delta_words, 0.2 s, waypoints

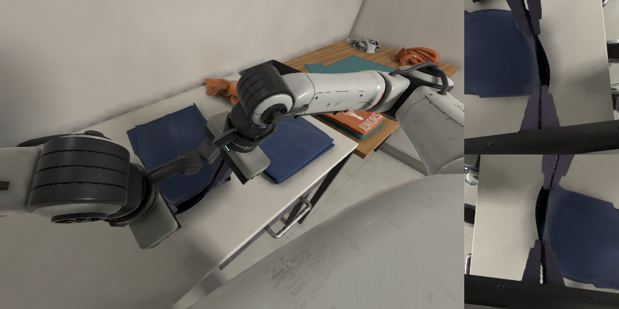R -38 378 253, -31 94 12, -58 -29 76, 5. L -136 377 177, -4 94 33, 59 29 -76, 2. Base. Head -29 49. Camera 1282, 0 75 66, 100 0 0

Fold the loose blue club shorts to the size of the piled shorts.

R left 15 up 12 away 19 tipaway 1 tipleft 1 open 1 L left 15 up 12 away 20 tipaway 1 tipleft 1 open 3 B500500500 E501500
